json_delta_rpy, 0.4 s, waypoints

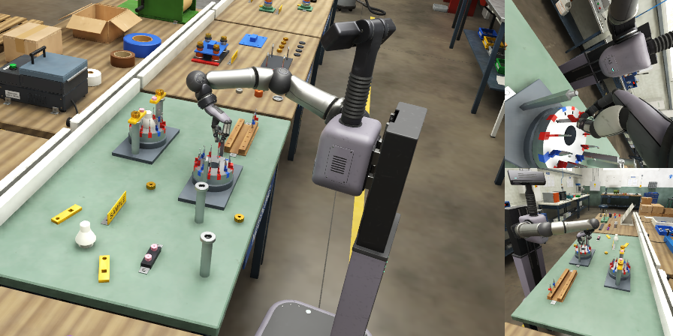R 452 20 144, -6 25 -97, -100 -6 5, 0, tips 13 32 104, 14 46 105, 5 37 61, -9 34 54. Base. Camera -157 1504 1000, 27 -82 -51, -92 -37 11

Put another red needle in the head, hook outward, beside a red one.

{"arm": {"position": {"x": 0.9, "y": 0.6, "z": -7.4}, "thumb": {"thumb_x": 0.1, "thumb_y": 0.5, "thumb_z": -0.9}, "index": {"index_x": 0.4, "index_y": -1.5, "index_z": 0.3}, "middle": {"middle_x": 0.1, "middle_y": 0.2, "middle_z": 0.8}, "ring": {"ring_x": 0.0, "ring_y": 0.0, "ring_z": 0.5}}}
